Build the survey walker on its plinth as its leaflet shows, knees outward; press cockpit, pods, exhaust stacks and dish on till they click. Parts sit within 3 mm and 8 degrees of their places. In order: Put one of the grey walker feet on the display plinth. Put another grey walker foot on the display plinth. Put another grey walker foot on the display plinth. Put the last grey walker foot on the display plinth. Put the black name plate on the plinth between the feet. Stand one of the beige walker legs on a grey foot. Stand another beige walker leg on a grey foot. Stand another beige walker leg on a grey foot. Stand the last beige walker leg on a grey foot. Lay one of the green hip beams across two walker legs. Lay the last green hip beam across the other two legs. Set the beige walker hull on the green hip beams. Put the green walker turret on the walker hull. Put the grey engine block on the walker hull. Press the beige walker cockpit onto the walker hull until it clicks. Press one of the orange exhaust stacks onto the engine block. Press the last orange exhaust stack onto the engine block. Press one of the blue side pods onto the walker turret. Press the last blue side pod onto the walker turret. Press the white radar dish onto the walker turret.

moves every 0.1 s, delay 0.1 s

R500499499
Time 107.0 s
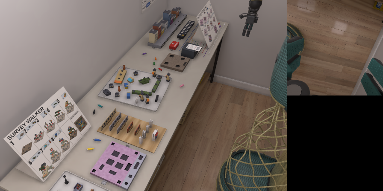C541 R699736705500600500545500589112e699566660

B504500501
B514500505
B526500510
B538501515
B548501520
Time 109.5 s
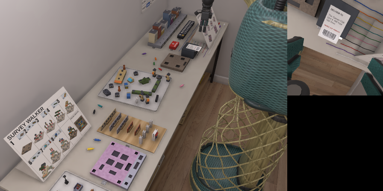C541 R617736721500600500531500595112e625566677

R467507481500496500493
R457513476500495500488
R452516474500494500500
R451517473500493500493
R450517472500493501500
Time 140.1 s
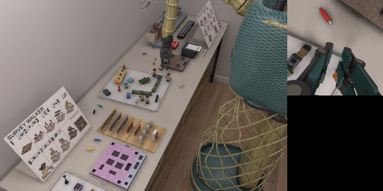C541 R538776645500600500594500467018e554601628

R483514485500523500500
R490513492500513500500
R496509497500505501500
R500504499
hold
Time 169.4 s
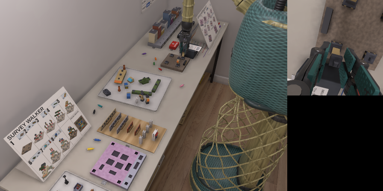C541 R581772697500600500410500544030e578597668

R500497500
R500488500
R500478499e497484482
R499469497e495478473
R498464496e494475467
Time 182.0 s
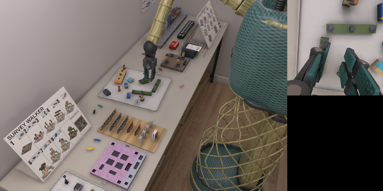C541 R509766599500600500410500544032e558610648

R480507453e481514467
R483506462e486512473
R490506475e491509482
R495505487
R497503495
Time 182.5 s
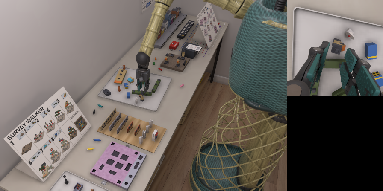C541 R499770576500600500410500544033e548618632

hold
hold
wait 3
R500500501
hold
hold
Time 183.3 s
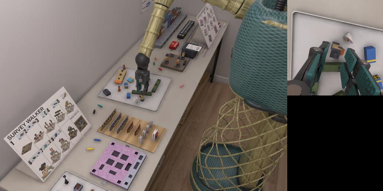C541 R498771575500600500410500544033e548618631

hold
R501507500
R500514500
R500516500
R500512500500499501467
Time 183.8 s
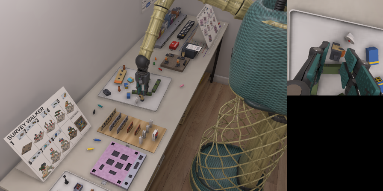C541 R498775575500600500410500544033e547621630

R500506499
R500501499500500500500
R500500500
R500498500
R500488500
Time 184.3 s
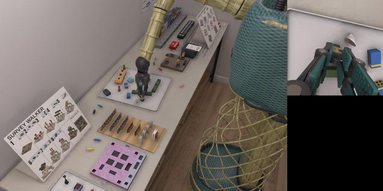C541 R498777575500600500410500543019e546623629

R502476503500501500500e508482508
R508466516500506500500e515471518
R514463531500511500500e521465526
R519469544500515500500e525466531
R524478552500517499500e527471534
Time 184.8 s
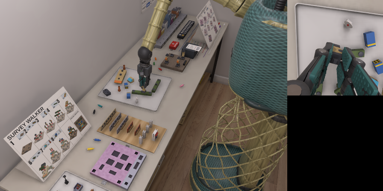C541 R502762584499600500415499553019e552611635

R525486555500518499500e526476532
R525490556500519499500e526479531
R525492556500519499500e526482529
R526493556501519500500e527483528
R526493556501519500500e528485529
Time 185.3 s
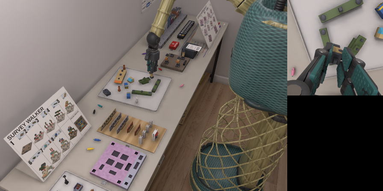C541 R516756615499600499439500579019e567597652

R525492556500519499500e529486528
R525492556500519499500e530487528
R525492556501519499500e531489528
R525492556501519500500e533490528
R525492556500519500500
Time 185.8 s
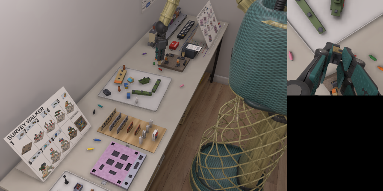C541 R530752645499600500471500596019e584590668

R525492556500519499500
R525492556501519499500
R525493555501519500500e535495523
R525492555501519500500e538498525
R525493556501519500500e537500523
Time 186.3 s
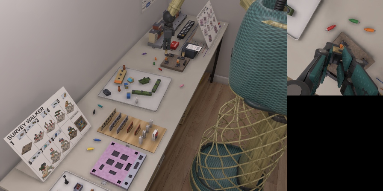C541 R544748676499600500507500600019e604587683

R525496556500519499500
R524504555500519499500
R522513551501517500500
R516529536501512500500e501521514
R508540519501507500500e486528510
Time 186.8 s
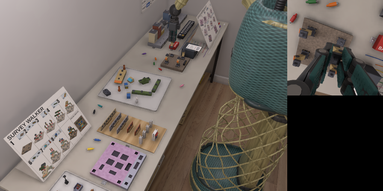C541 R558750705499600500540501592019e622590696

R503537507e480524504
R500525501e484516501
R499513498
R500506498
hold
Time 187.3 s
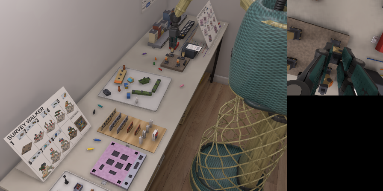C541 R559765708499600500544500590019e616601699

R500501499
hold
hold
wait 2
R499499499
hold
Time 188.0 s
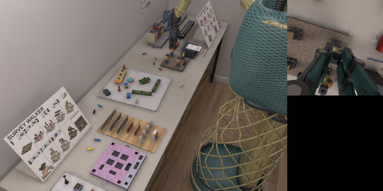C541 R559766708499600500544500590019e615602699

hold
R500499499
hold
R500499499
hold
R501501499
R501503499
R500505499
R500506499
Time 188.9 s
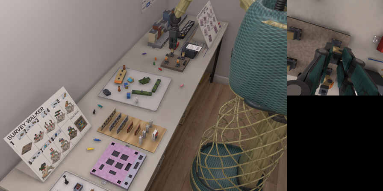C541 R559766708499600500544500590019e615602699

R500508499
R501507499
R500503499
hold
hold
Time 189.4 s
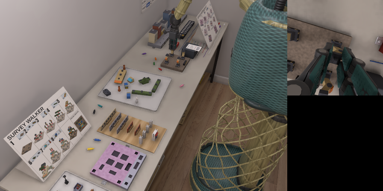C541 R559770708499600500544500590019e612604699

R500500499500500500511
hold
hold
hold
R500494500
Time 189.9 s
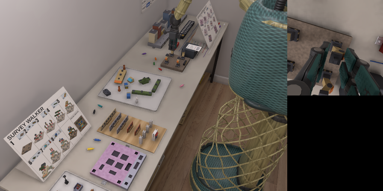C541 R559770708499600501544500590030e612604699

R500483500
R497473491500496500500
R492468476500489500500e507477491
R486475461500481500500e496480487
R481489450500476499500e480489483
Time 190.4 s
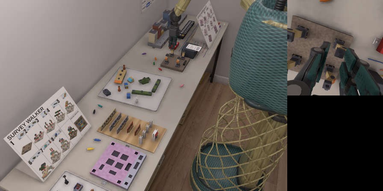C541 R558760704499600500537500593030e615596696

R480503445500474499500e468498480
R479510445500473500500e464503479
R480513445500472500503e463506478
R481513446500473500500e462508477
R480513445500473500500e463509476
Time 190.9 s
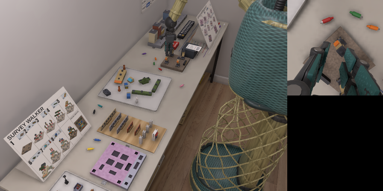C541 R547761675499600501488499599031e598595685

R480513445499473500500e464510474
R480514446499473500500e465512473
R480513446500473500500e466513473
R480513446500473500500
R480513446499473500500
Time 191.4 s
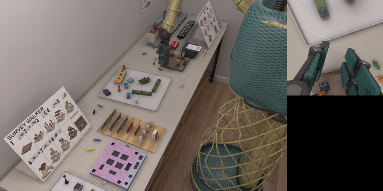C541 R536768645500600501441499580033e578601670

R481514446499473501503e471517472
R481516447499474501500e472519472
R484517455500478500500e475521475
R488519468500484500500
R493517482499491501500
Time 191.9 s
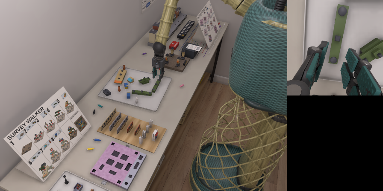C541 R525777617500600501410500543036e561611655

R497513492499496501500
R500507499
hold
R500500500
hold
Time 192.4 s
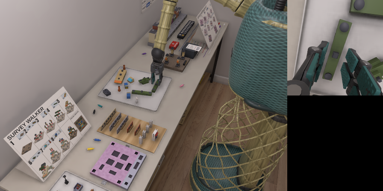C541 R523783612499600500406500535036e557616651

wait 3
R500500500
hold
hold
R500508501
R500516501
R500518500
R500514500500500500464
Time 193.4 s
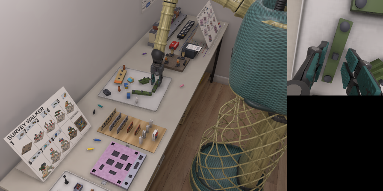C541 R523786613499600500406500535036e556619650

R501508500
R500502500500500500500
hold
R500499500
R501490502e506492507
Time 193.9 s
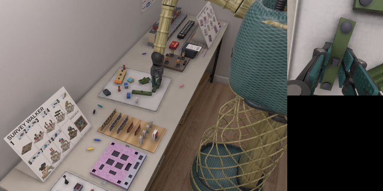C541 R523790613500600499406500535024e554622649

R504478506
R512468517
R521465528500501500500
R527468537500502499500e533470533
R530474542500502499500e537475537
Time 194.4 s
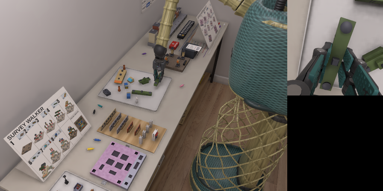C541 R530776622499600500407499536024e566607659

R532480545500502499500e538479537
R533482546e539481535
R533482546500502500500e541482533
R533483546e543484532
R533484546501502499500e546486533
